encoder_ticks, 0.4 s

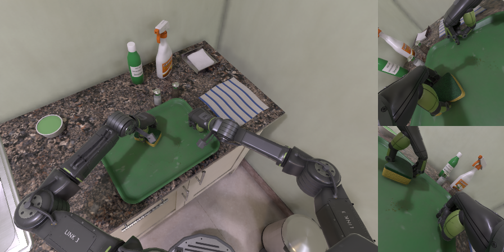R joints 78 -4 -94 60 -126 29 -147, 580 209 925, 21 24 -95, 61 72 32, 0, tips 21 44 80, 17 48 125, 6 44 74, -10 40 66, -22 39 60. L joints 46 72 -49 100 74 -55 5, 502 375 929, -1 1 -100, -94 33 1, 45, tips 16 -10 124, 21 -71 125, 4 -69 125, -13 -66 122, -27 -66 110. Torso joints 435. Camera 83 191 1694, 54 3 -84, 16 -98 7
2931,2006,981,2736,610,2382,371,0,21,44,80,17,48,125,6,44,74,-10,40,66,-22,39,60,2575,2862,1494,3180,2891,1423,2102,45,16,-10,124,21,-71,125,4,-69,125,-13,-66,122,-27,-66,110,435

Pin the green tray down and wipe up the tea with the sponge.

2926,2003,977,2729,613,2381,367,0,21,45,80,16,48,124,6,43,75,-10,40,67,-22,39,60,2602,2787,1481,3202,2807,1376,2189,30,15,-19,124,21,-69,125,4,-68,125,-12,-64,122,-27,-66,110,435
